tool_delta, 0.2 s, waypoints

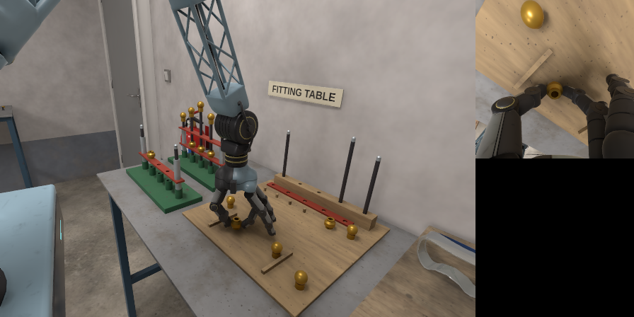R 13 426 615, 4 100 -1, 99 -4 -13, 25, tips 0 -26 176, 30 102 173, 0 22 178, -30 100 174. Camera 466, 1 36 93, 100 -4 0

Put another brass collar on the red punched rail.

R503499463500500500485t500511497i500495502m500483494r500497501
